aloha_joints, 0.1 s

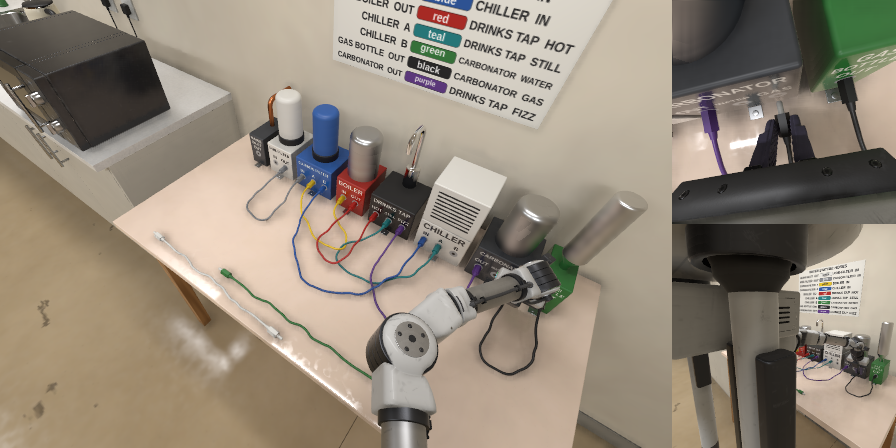R joints -37 90 101 70 -79 -58 -38, 962 23 59, 43 -1 -90, -1 -100 1, 18. Torso joints 671. Base. Camera 336 184 829, 55 35 -76, 57 -82 3
[-0.644, 1.569, 1.766, 1.222, -1.370, -1.015, -0.666, 0.16, 0.671, 0.000, 0.000, 0.000]

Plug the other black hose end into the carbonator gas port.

[-0.629, 1.563, 1.759, 1.189, -1.384, -1.019, -0.635, 0.00, 0.671, 0.000, 0.000, 0.000]
